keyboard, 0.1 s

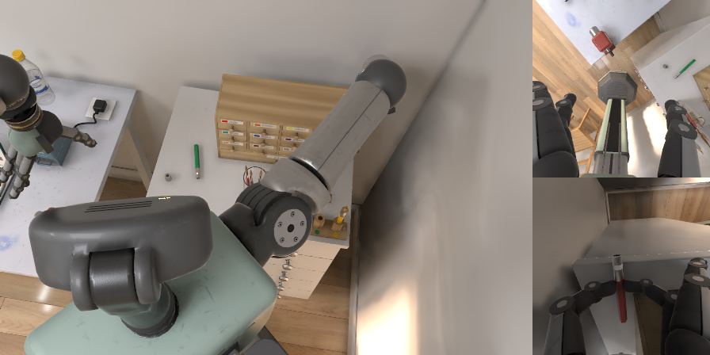R 331 1104 794, -13 99 0, -13 -2 -99, 7, tips 0 -15 128, 23 95 135, 0 9 130, -23 93 137. L -392 775 443, 0 100 0, 75 0 66, 126, tips 0 76 145, 23 -101 130, 0 -74 147, -23 -101 130. Base. Camera 1125, 5 88 47, 100 -5 0

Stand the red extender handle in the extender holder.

R> d3 r16 i1 l1 x7 thumb 0 1 0 middle 0 -1 0 ring 0 -3 1
